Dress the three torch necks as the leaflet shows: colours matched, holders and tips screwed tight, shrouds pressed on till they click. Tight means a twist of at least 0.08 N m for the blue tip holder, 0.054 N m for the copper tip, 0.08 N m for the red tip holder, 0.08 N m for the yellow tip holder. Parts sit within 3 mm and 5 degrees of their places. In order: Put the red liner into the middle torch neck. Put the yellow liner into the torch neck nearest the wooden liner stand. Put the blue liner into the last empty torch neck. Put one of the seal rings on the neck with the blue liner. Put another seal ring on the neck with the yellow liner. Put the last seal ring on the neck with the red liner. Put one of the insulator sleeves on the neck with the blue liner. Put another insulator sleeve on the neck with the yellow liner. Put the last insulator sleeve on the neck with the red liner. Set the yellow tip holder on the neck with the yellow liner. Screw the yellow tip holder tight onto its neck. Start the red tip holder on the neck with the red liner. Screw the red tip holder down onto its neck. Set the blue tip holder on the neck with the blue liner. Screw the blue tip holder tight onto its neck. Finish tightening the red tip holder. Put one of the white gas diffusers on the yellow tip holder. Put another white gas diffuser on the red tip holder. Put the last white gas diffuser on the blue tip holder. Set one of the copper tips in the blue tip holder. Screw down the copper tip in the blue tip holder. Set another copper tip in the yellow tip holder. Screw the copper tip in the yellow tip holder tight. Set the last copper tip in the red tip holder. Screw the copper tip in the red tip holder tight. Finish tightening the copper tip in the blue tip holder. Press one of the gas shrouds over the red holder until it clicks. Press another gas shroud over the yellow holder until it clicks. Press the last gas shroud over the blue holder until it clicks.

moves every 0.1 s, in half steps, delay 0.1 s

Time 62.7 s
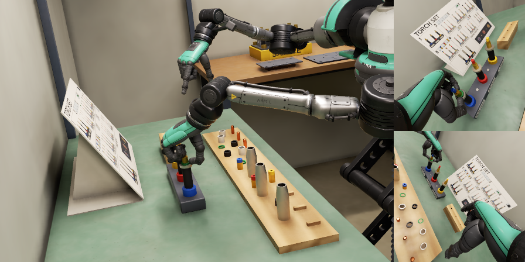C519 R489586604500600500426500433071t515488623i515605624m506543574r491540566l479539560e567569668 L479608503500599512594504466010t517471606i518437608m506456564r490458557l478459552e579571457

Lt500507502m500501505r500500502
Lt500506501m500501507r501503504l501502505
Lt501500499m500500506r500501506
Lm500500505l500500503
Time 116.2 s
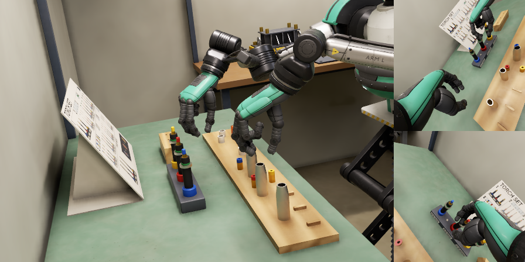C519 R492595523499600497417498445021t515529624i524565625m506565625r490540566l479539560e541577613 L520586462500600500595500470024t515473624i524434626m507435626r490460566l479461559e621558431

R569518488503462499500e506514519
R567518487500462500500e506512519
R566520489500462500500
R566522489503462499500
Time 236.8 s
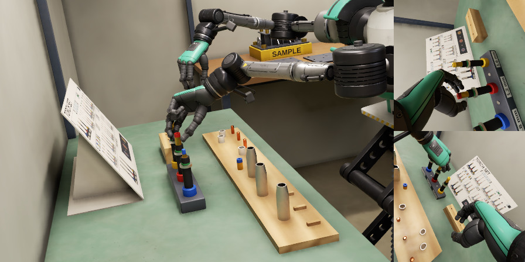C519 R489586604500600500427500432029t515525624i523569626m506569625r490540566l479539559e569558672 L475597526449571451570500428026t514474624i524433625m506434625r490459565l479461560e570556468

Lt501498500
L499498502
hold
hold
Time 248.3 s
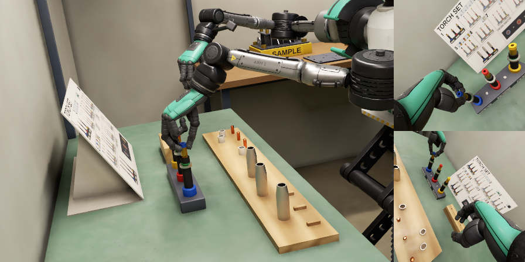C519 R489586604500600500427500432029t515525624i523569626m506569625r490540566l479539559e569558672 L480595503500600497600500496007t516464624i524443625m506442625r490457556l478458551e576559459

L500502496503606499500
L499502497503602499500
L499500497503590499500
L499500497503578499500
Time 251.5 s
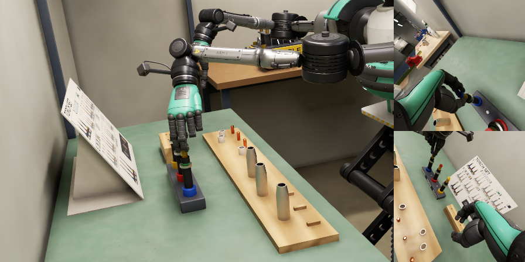C519 R489586604500600500427500432029t515525624i523569626m506569625r490540566l479539559e569558672 L479596503500600500512500599009t515466624i524443625m506443626r490460565l479461558e561554496

L503500499503588499500m500506497r500500497l501499497e528502391
L503500499503598499500t499491497i499507498m500506497
L504500500502606501500t499489497m500506497r500500497l500500498
L504500501502608501500t499487496i498507497m500506497l500500498e547510411
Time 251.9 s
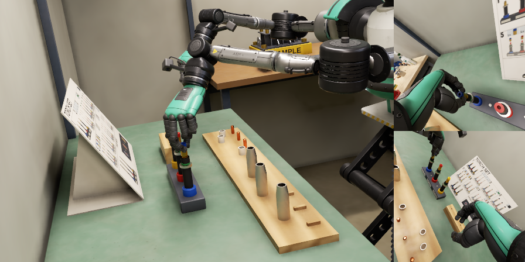C519 R489586603500600500427500432029t515525624i523569626m506569625r490540566l479539559e569558672 L479595503501600500565500576007t516465624i524443625m506444625r490460561l479460555e566555475

L502500501503608499500r500499497l500500498
L503500499501608498500t498488496i498508497m500507497l500499498
L503500499502606501500r500499498
L503500499502604501500
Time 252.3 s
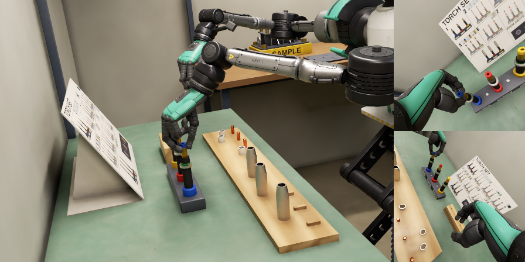C519 R489586603500600500427500432029t515525624i523569626m506569625r490540566l479539559e569558672 L480595503501600499600499508007t516464624i524443625m506443625r490460558l479460552e575558460

L501500498503604499500t499489496r500499499l500499499
L501500498503604499500
L501500498503596499500
L500500500502584501500m499509496r499499499l500499500
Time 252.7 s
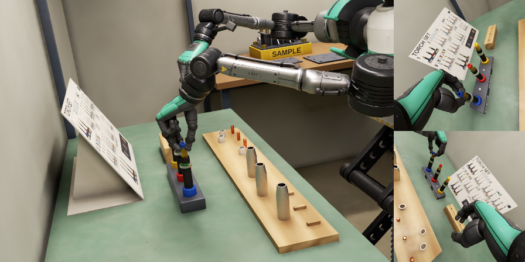C519 R489586604500600500427500432029t515525624i523569626m506569625r490540566l479539559e569558672 L480595503500600499578499437007t515464624i524443625m506442626r490459557l478459551e575562461

L499500497500574500500
L501498498500562500500t500493498i499504499m500505498r500499500
L500498500501538498500t500499500i500501500m501500500r501500500l500501500
L500500500501516498500t500501500i500499500m501498500
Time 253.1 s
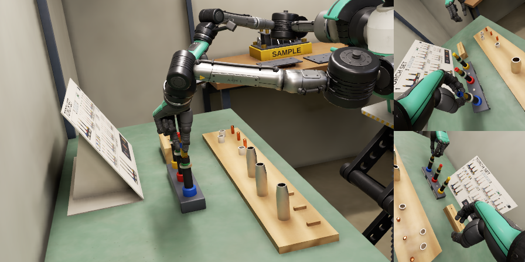C519 R489586604500600500427500432029t515525624i523569626m506569625r490540566l479539559e569558672 L479595503499600500534500406007t515465624i524443625m506443625r490458556l478458551e566559475

L503500499500500500500t500501500i500498500m500498500r500501500
L501500498499484502500t499501500i500498500m500497500
L501500498498458499500t500502500i500497500m500497500e532516431
L502500501500438500500i500497500m500497500
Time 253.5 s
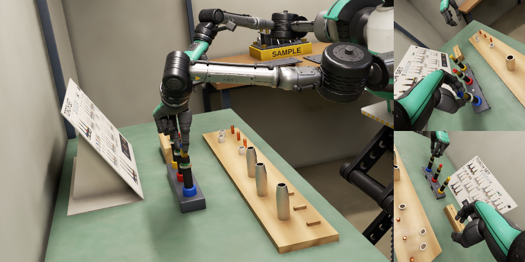C519 R489586604500600500427500432029t515525624i523569626m506569625r490540566l479539559e569558672 L479595503500600500532500405012t515467624i524441625m506440626r491459557l478459551e566559476

L504500501502424501500i500498499
L502500501502412501500i500498500m500498500r500500502l501500501
L501500503500402500500r500501504l501502503
L503498503500398500500l501501505
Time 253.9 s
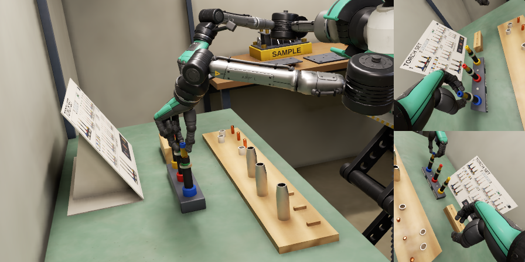C519 R489586603500600500427500432029t515525624i523569626m506569625r490540566l479539559e569558672 L480596503500600499575499434016t515469624i524438625m506437626r490459557l478459551e574561461

L502498505501396503500t500501500r500501506
L499498502501394503500l500500502e488474515
L499498502500392500500r500500504l500500502
L499498502498392499500
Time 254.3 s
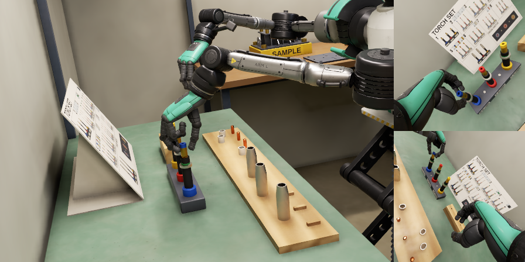C519 R489586604500600500427500432029t515525624i523569626m506569625r490540566l479539559e569558672 L480596503500600500600500503018t515469624i524437625m506437626r491460563l479460556e576557459

L499500502498392499500r500500502l500500502e452484576
L497498501498390499500l500500502
L497496501498392499500t500497500i500504500m500504500l500501502
L499496502498402499500t500496500i500505500m500506500
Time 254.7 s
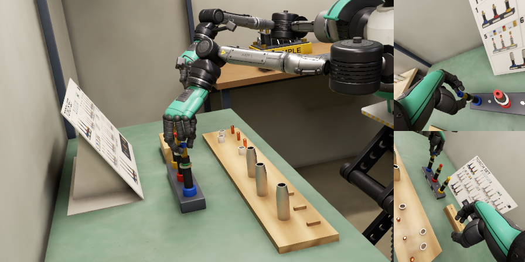C519 R489586604500600500427500432029t515525624i523569626m506569625r490540566l479539559e569558672 L479596503500600501569500572018t515469624i524437625m506437626r491460566l479460558e567554472

L502498501498410499500t500496500i500506500m500506500
L504500501499432497500t500501500i499506500m500506499
L504500501499466497500i499506500m500501499
Lt500499500i500501500m500502499
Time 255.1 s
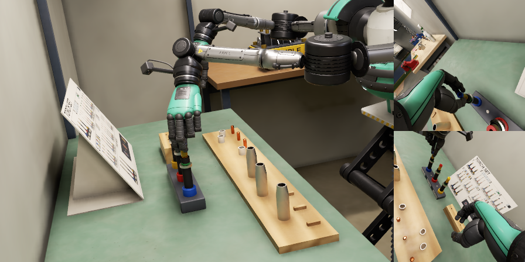C519 R489586604500600500427500432029t515525624i523569626m506569625r490540566l479539559e569558672 L479595503500600500514500599010t515467624i524443626m507442626r491460566l478461559e561554495

Lt501493498i499503498m499505498r499500499
Lt501487497i499505497m499507497r500500497l501499498
L501500503500518500500t501490497
L501500503501550498500t500490497r500500497l501499497e514496424
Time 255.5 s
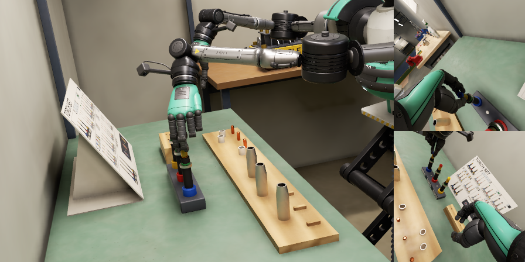C519 R489586603500600500427500432029t515525624i523569626m506569625r490540566l479539559e569558672 L479596503500600500510500600008t515466624i524444625m506443625r490460565l479461559e561554497

L504500501501574498500i498506498m500507497r500500497
L504500500503590499500t500491497r500500497l500500498
L504500500503602499500t500490497r500500497l500500498
L504500500501608498500t500488496i498508497r500500497l500500498e549506399
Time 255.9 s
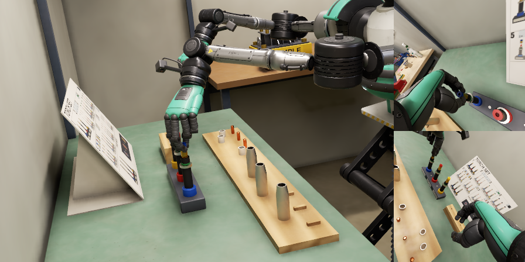C519 R489586603500600500427500432029t515525624i523569626m506569625r490540566l479539559e569558672 L479596503500600500554500584007t516465624i524444625m506443625r490460561l479460556e565554479

L504500500501608498500t499488496m500507497l500499498
L504500500503608499500r500499498l500499498
L504502500503608499500m500508496r500499498l500499498
L503502499502606501500e525518467
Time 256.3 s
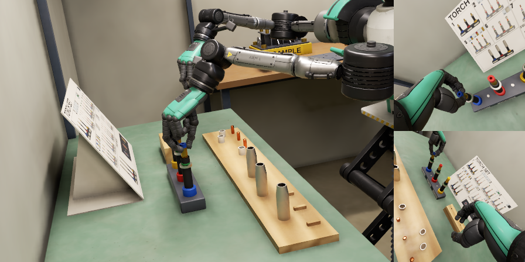C519 R489586604500600500427500432029t515525624i523569626m506569625r490540566l479539559e569558672 L479595503501600499598499522007t516464624i524444625m506442626r491460559l479459553e574556461

L503500499502604501500
L501500498503604499500t499490497r499499499l500499499
L501500498503604499500
L501500498503594499500
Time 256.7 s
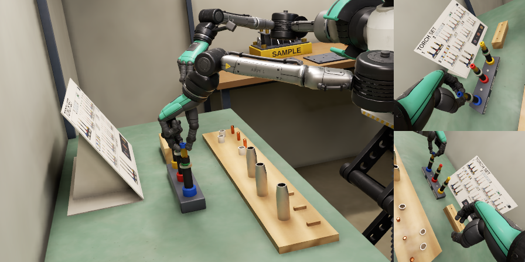C519 R489586604500600500427500432029t515525624i523569626m506569625r490540566l479539559e569558672 L480595503500600498586499448007t515464624i524444625m506442626r490459557l478459552e576560459

L501500498503582499500i499507497m499509496r500498499
L499500497500574500500i499506498r500499500
L501500498500554500500t500495499i499503500m500504499
L500500500500530500500t500501500i500499500m501499500r500501500
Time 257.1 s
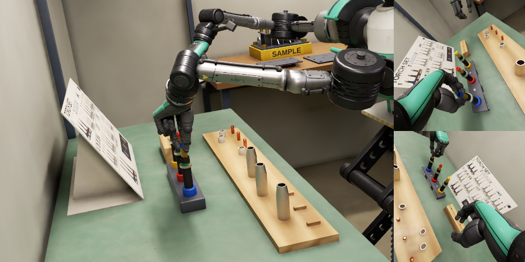C519 R489586604500600500427500432029t515525624i523569626m506569625r490540566l479539559e569558672 L480596503500600500539500408007t515465624i524445625m506443625r490457556l478458551e568559472

L500500500500508500500i500499500m501498500r500501500
L501500498500496500500t500501500i500498500m500497500
L501500498498472499500t499501500i500497500m500497500
L501500498498446499500t499503500i500496500m500496500e536518422
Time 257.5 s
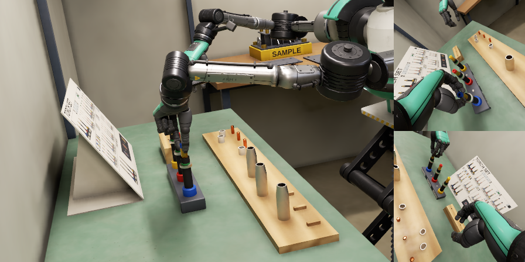C519 R489586604500600500427500432029t515525624i523569626m506569625r490540566l479539559e569558672 L480596503500600500528500404011t515467624i524443626m507441626r490459556l478458551e565558478

L502500501500430500500
L504500501502416501500t500501500i499498500
L503500503501404503500i499498500m500499500r500501502l500501501
L503498503501400503500i500498500r500501504l500502503e528480459
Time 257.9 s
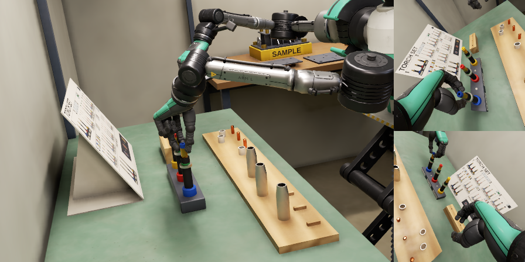C519 R489586603500600500427500432029t515525624i523569626m506569625r490540566l479539559e569558672 L480596503501600499569499428017t515470624i524439626m507437626r490459556l478458551e573561463

L501498503502398501500l500501502
L501498503500396500500r500500506l501502505
L500500504500394500500l501501504
L499498504499392502500t500501500r500500504l500500503e465476549
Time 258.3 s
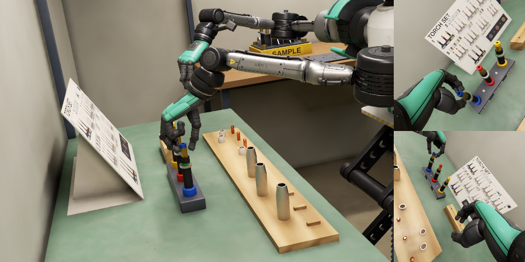C519 R489586604500600500427500432029t515525624i523569626m506569625r490540566l479539559e569558672 L480596503501600500600499493018t515469624i524437626m507437626r490460561l478460554e576557458

L497498501500390500500r500500502l500500502
L497496501498390499500r500500502l500500502
L499498502498390499500i500501500m500501500l501501502
L499498502498396499500t500495500i500506500m500506500e459492609
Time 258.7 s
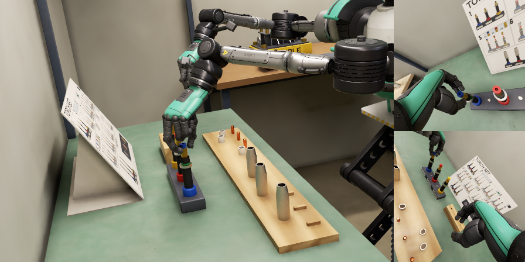C519 R489586604500600500427500432029t515525624i523569626m506569625r490540566l479539559e569558672 L479596503500600501576499565019t515470624i524437626m507436626r490460565l478461558e569553470

L502498501499406497500
L502498501499420497500i500506500m500506500
L503500503499450497500t500501500i500506500m500501500
hold
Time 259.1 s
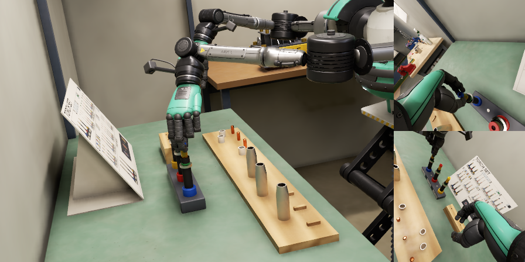C519 R489586604500600500427500432029t515525624i523569626m506569625r490540566l479539559e569558672 L479595503500600501519500598011t514467625i524442626m507441626r490460566l479461559e562552492

L504500501500496500500t501494499i499503499m499505498
Lt501488497i498505497m499507497r500500497l500500498
Lt502484495i498507496m499509496l501500497
L501500503501506498500r500500497
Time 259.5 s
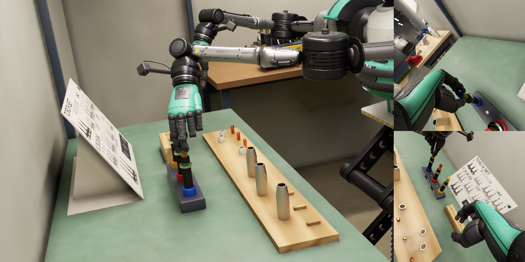C519 R489586603500600500427500432029t515525624i523569626m506569625r490540566l479539559e569558672 L479595503500600500510500600008t515466624i524444626m506443626r490460565l479461559e561552497

L502500501501534498500i498508497r500500497l501499497
L504500501501564498500t500489497i498507498m500507497r500500497
L504502500500584500500r500500497l500500498e527498390
L503502499501596498500t499489496i498509497r500500497l500500498
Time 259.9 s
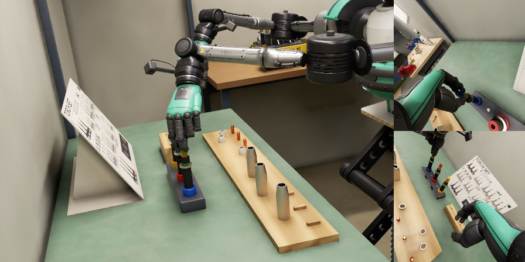C519 R489586604500600500427500432029t515525624i523569626m506569625r490540566l479539559e569558672 L479596504501600500532500595006t516464624i524443626m506443625r490460561l479460555e563553487

L504502500501606498500t499487496m500508497l500500498
L504502500501608498500r500499497l500499498e548508407
L504502500503608499500
L503502499503608499500l500499499
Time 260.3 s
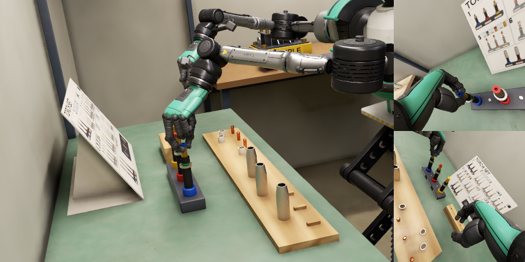C519 R489586604500600500427500432029t515525624i523569626m506569625r490540566l479539559e569558672 L480595504501600499587500549006t516464624i524444626m506443626r491460558l479460553e571553466

L503504499503608499500m500509496r499499499l500499499
L503504499503606499500
L501504498502604501500e501518498
L500504500502602501500m500509496r500499499l500499499
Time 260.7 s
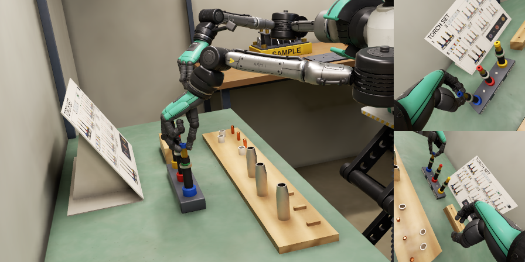C519 R489586604500600500427500432029t515525624i523569626m506569625r490540566l479539559e569558672 L480595503501600499597499474006t515464624i524444626m506442626r490458557l478459551e577558458

L500502500501600498500
L500502500501590498500
L498502499501578498500
L501502498501564498500t500491497i499505498m500506497
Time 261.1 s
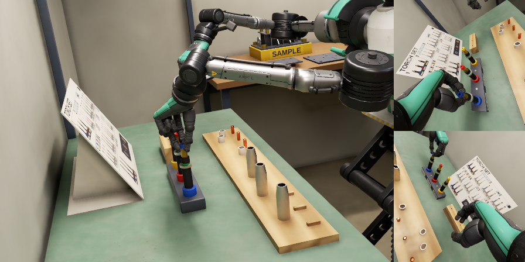C519 R489586604500600500427500432029t515525624i523569626m506569625r490540566l479539559e569558672 L480595503500600499557499418006t515465624i524444626m506443626r490458556l478458551e571560466

L501502498500542500500t500498500i500501500m500501500
L500502500500520500500t500501500i500499500m500499500
L503502499500502500500t500501500i500498500m500498500
L501502498500484500500t500501500i500498500m500497500
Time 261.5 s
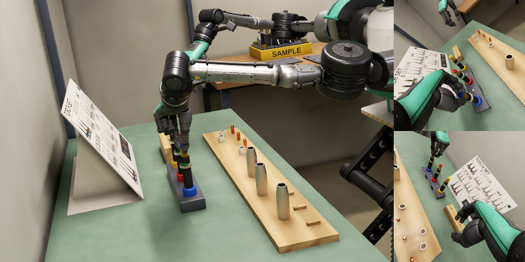C519 R489586604500600500427500432029t515525624i523569626m506569625r490540566l479539559e569558672 L479596503499600499527500404009t515466625i525444626m506442626r490458556l478458551e565557478

L499502497500456500500t500501499i500497500m500497500
L500500500500434500500t500504500i500493500m500495500r500501502l500501501e542514417
L504500501500420500500i500493500r500502506l501503503
L504498501502412501500t500502500i499496500m500498500r500501505l500502504
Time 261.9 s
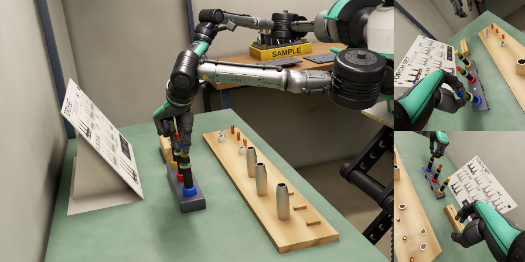C519 R489586604500600500427500432029t515525624i523569626m506569625r490540566l479539559e569558672 L479596503500600499552499415014t515468624i525440626m506438626r490458556l478458551e570560467

L503498503502406501500r500501503l501502504
L501498503502402501500i499501500r500500502l500501505
L500498504500400500500r500500502e504470495
L499498504500398500500r500500502l500499503
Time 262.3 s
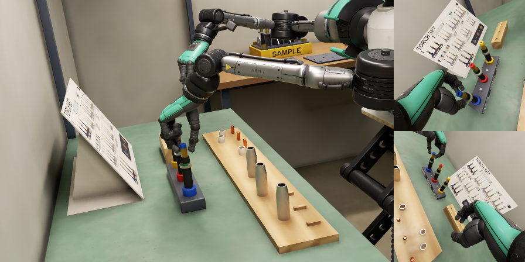C519 R489586604500600500427500432029t515525624i523569626m506569625r490540566l479539559e569558672 L480596503501600499594499465019t515470624i524436626m506436626r490460561l479461556e577558457

L499498502499394502500r500500502l501500502
L499498502497392501500r500500502
L499498502498390499500r500500502e454482577
L497498501498390499500r500500502
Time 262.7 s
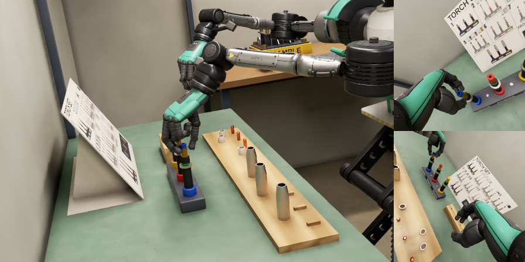C519 R489586604500600500427500432029t515525624i523569626m506569625r490540566l479539559e569558672 L480596503500600500592500538019t515470624i523436626m506436626r490460564l479461559e572553463

L497498501498392499500t500497500i500504500m500504500
L501498503498402499500t500495500i500506500m500506500
L501498503498410499500t500495500i500506499m500506499
L502498501499430497500t500495500i500507499m500507499
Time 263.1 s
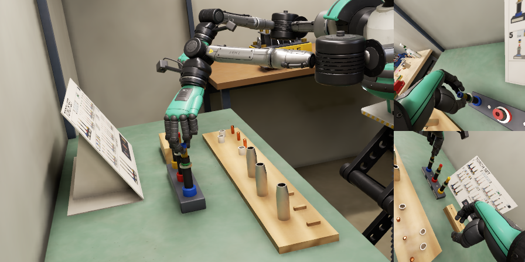C519 R489586604500600500427500432029t515525624i523569626m506569625r490540566l479539559e569558672 L479596504500600500541500591014t515468624i524439626m506439626r490460566l479461560e563552483

L504500501501462498500t500500499i500506500m500502499
Lt501496499i500501500m500503499
Lt501491497i499502498m499505497r500500498l500499499
Lt502485495i498504497m499507496r500500497l500500497
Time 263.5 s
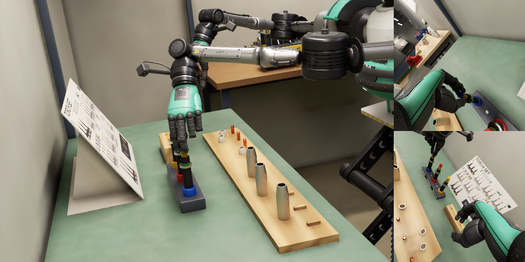C519 R489586604500600500427500432029t515525624i523569626m506569625r490540566l479539559e569558672 L479596503500600500510500600010t515467624i524444626m507441626r490460566l479461560e561553497

L501500503498516499500t501489497i499504498m499506497l501500497e504492478
L502500501500546500500t501489497i499506498r500500497l501500497
L504500500501572498500t501492498i499505498r500500497l501499497
L503500497501590498500t500492498
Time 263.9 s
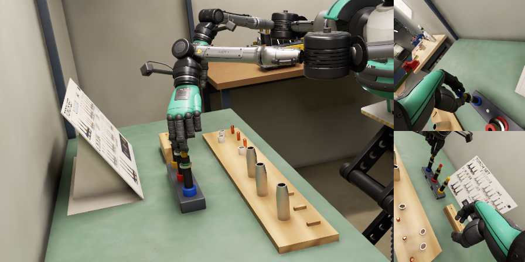C519 R489586604500600500427500432029t515525624i523569626m506569625r490540566l479539559e569558672 L479596504500600500524500597007t515464624i524443625m506442625r490460563l479461556e562552490

L503500499503600499500t499491497i498506498r500500497l500500498e538498393
L503500499503606499500t499489496i498507498m500506498l500500498
L504500500502608501500t499487496r500499497l500500498
L503500499502610501500i499508497m500506497l500499498
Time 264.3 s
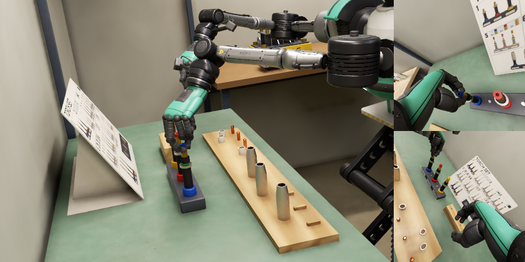C519 R489586604500600500427500432029t515525624i523569626m506569625r490540566l479539559e569558672 L479596504501600500581499559007t517464624i524442625m506443625r490460559l479461554e569552469

L503500499502608501500t498489496m500507497e538516446
L501500498502606501500r499499499l500499499
L501500498502602501500
L501500498502598501500
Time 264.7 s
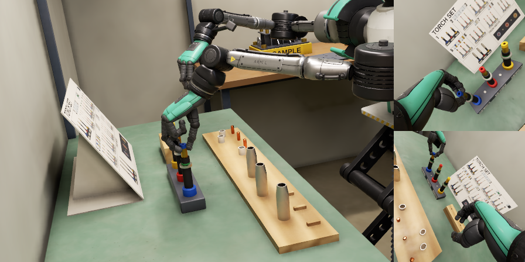C519 R489586603500600500427500432029t515525624i523569626m506569625r490540566l479539559e569558672 L480596503500600499599500485006t515463624i524443625m506442626r490459557l479459552e577555457

L499500497502598501500r500499499l500499499
L498500499503594499500
L498500499501584498500
L498500499500576500500
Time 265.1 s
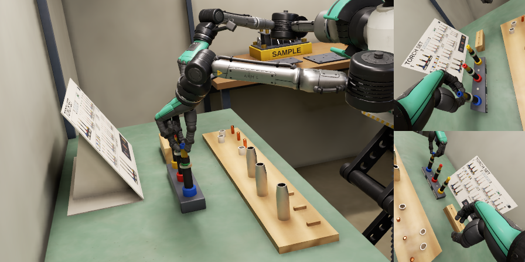C519 R489586604500600500427500432029t515525624i523569626m506569625r490540566l479539559e569558672 L480596503500600499566500425007t515464624i524443625m506442625r490458556l478458551e573560462

L500498500500562500500t500493498i499503499m500504498
L500498500500538500500t500499500i500501500m500501500
Lt500501500i500499500m500499500
L502500501500498500500t500501500i500498500m500498500
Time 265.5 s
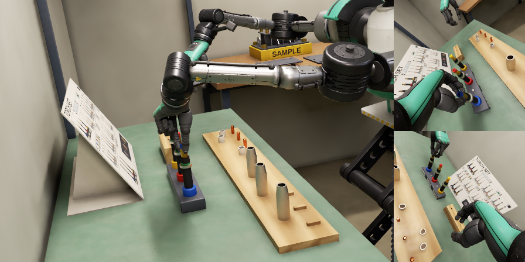C519 R489586604500600500427500432029t515525624i523569626m506569625r490540566l479539559e569558672 L480596503500600500528500404008t516465624i524443625m506442625r490458556l478458551e565557478

L501500498500480500500t499501500i500497500m500497500
L501500498500454500500t499502500i500497500m500497500e534512427
L500500500500434500500i500497500m500497500
L504500501500422500500
